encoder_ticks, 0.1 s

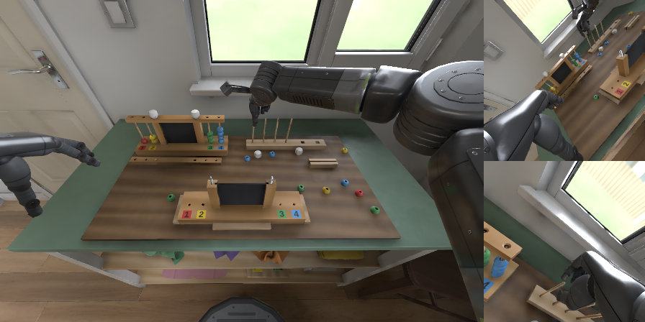R joints 116 13 -112 68 74 -55 64, 700 -44 138, 11 0 -99, 99 1 11, 9, tips 15 29 125, 15 64 125, 6 44 74, -10 40 66, -21 39 60. L joints 110 94 -66 133 97 -82 27, 356 334 223, 0 0 -100, -97 26 0, 96, tips 15 12 123, 21 -106 124, 4 -106 125, -13 -107 122, -28 -104 102. Torso joints 185. Base. Head 0 37. Camera 159 2 488, 69 0 -72, 0 -100 0
3372,2195,770,2820,2891,1417,2782,9,15,29,125,15,64,125,6,44,74,-10,40,66,-21,39,60,3298,3112,1293,3563,3149,1113,2358,96,15,12,123,21,-106,124,4,-106,125,-13,-107,122,-28,-104,102,185,0,0,2048,2047,2470

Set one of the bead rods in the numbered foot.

3372,2195,770,2820,2891,1416,2781,8,15,33,125,15,62,125,6,44,75,-10,40,66,-21,39,60,3298,3112,1293,3562,3148,1113,2358,96,15,12,123,21,-106,124,4,-106,125,-13,-107,122,-28,-104,102,185,0,0,2048,2047,2470
